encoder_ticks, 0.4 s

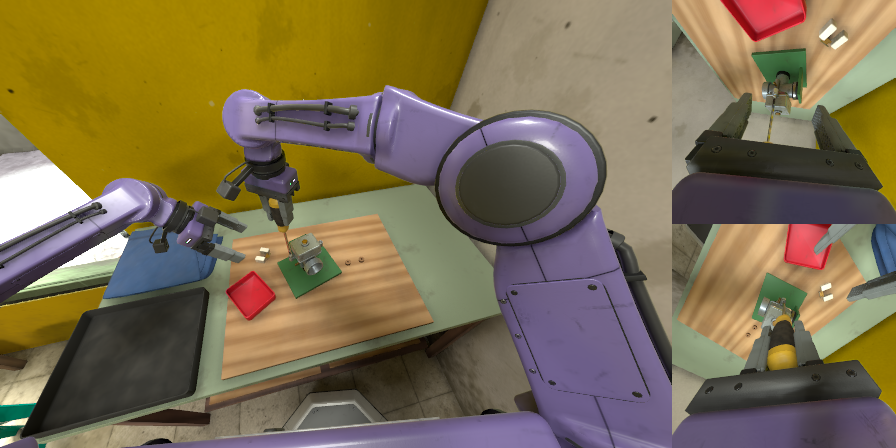R joints 138 -14 48 64 6 -93 104, 490 97 280, 0 0 -100, 44 90 0, 30. L joints 107 73 74 110 -33 -73 -34, 487 213 199, 9 -64 -76, 99 14 0, 85. Torso joints 685. Base. Camera 129 -5 639, 67 -5 -74, -7 -100 0
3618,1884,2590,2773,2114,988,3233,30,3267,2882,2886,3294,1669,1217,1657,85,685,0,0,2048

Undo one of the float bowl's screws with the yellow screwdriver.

3638,1874,2564,2783,2144,1002,3896,0,3267,2882,2887,3295,1669,1216,1658,85,684,0,0,2048
